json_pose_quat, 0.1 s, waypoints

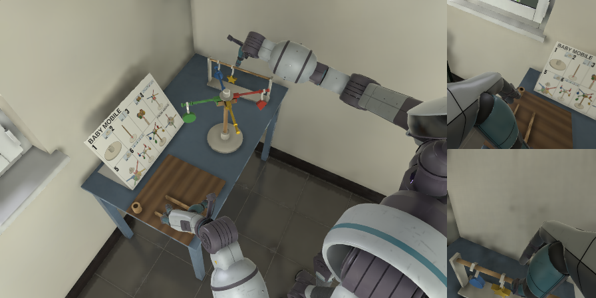R 910 -423 214, 32 10 -94, 31 -95 0, 17, tips 22 32 153, 23 85 155, 9 54 93. L 547 262 222, 43 -54 -72, -63 -75 19, 119, tips 21 14 152, 30 -130 154, 6 -130 154. Base. Camera 172 507 1251, 36 -41 -84, -73 -68 2
{"right": {"position": [0.910, -0.423, 0.214], "rotation": [0.027, -0.973, -0.155, -0.168], "gripper": 0.017, "thumb": [0.022, 0.032, 0.153], "index": [0.023, 0.085, 0.155], "middle": [0.009, 0.054, 0.093]}, "left": {"position": [0.547, 0.262, 0.222], "rotation": [0.206, 0.883, -0.284, 0.311], "gripper": 0.119, "thumb": [0.021, 0.014, 0.152], "index": [0.030, -0.130, 0.154], "middle": [0.006, -0.130, 0.154]}, "base": [0.000, 0.000, 0.000]}

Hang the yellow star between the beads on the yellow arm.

{"right": {"position": [0.938, -0.412, 0.185], "rotation": [0.027, -0.973, -0.156, -0.169], "index": [0.023, 0.084, 0.155], "middle": [0.008, 0.055, 0.092]}, "left": {"thumb": [0.021, 0.013, 0.152]}}
